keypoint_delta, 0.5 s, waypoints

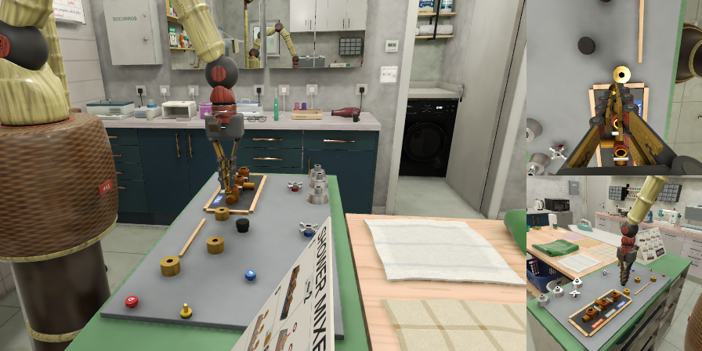R -99 315 860, 1 100 -1, -99 1 14, 5. Base. Camera 1307, -1 33 94, 100 2 0

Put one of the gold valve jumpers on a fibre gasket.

R503500585495500503506500502 B500500500
